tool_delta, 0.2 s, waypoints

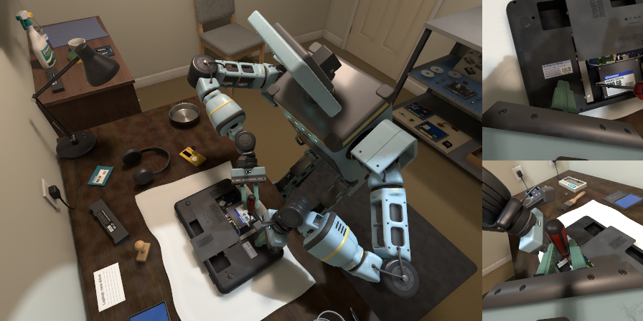R 44 767 476, 9 49 -87, -100 1 -10, 26. L 74 870 399, -43 90 -5, -13 -1 99, 0. Base. Camera 923, 1 75 66, 100 -2 0

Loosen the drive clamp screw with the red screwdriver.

R492501505500497500475 L496500511499498500500 B500500500
